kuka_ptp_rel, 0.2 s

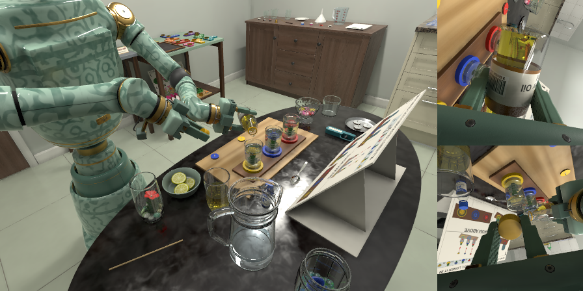R joints 96 32 -99 97 75 -41 39, 601 -16 944, 48 57 -67, -76 65 0, 29. L joints 50 16 -57 82 7 -112 -143, 641 220 869, 72 61 -33, 21 26 94, 51. Torso joints 283. Base. Camera 931 -473 1300, -42 70 -58, 87 49 -5

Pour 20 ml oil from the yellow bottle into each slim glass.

R: GRIP(0.0)
L: PTP_REL {A1 0.23, A2 -0.09, A3 -0.04, A4 0.11, A5 0.32, A6 -0.97, A7 -1.16}
L: GRIP(45.5)
